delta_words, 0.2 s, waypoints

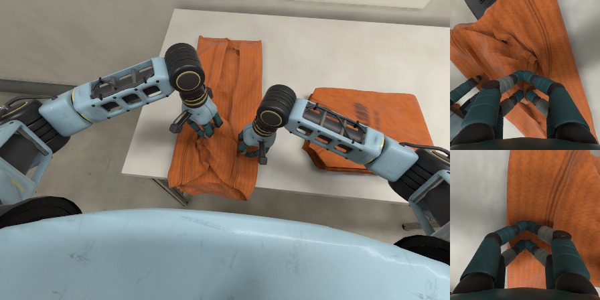R 77 573 258, -14 99 1, -99 -14 2, 0, tips 19 -2 130, 19 7 130, -19 5 130, -19 -5 131. L -54 513 294, 10 99 -2, -80 9 59, 0, tips 18 3 130, 19 -7 132, -19 -8 130, -19 8 130. Base. Head 6 66. Camera 1391, 0 91 41, 100 0 0

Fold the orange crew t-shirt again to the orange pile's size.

R right 0t500518489i500472482m500472480r500529480 L right 5 up 8 near 1 tipnear 1 tipright 2 open 1t500480488i500532478m500529481r500471481 B500500500 E500500
